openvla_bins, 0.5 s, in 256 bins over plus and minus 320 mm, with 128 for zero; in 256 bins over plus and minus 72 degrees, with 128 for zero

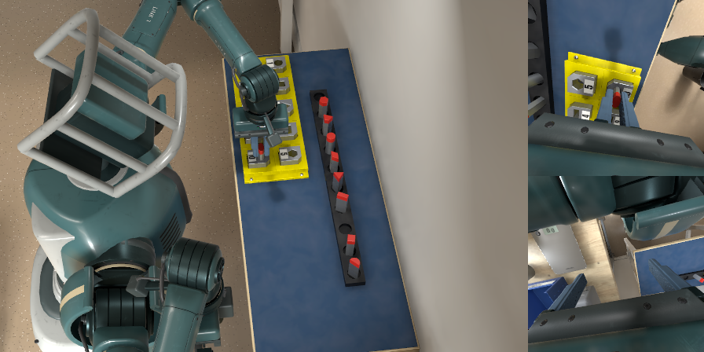R -88 235 1218, 1 58 81, -11 -81 58, 110. L -6 -57 1759, 1 59 81, -99 9 -5, 13. Base. Camera 1429, -1 -59 -81

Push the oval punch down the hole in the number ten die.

128 128 128 128 128 128 255 128 128 128 128 128 127 53 128 128 128
